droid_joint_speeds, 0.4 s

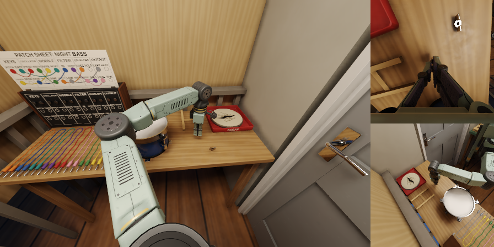R joints -22 99 84 94 81 95 46, 705 -232 60, 0 0 -100, -88 48 0, 3. Torso joints 612. Head -16 39. Camera 239 -24 533, 75 -21 -63, -28 -96 0

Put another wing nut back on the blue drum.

[-0.10, 0.34, -0.17, -0.39, -0.28, 0.25, -0.94, 1.00, -0.001, 0.00, 0.00]
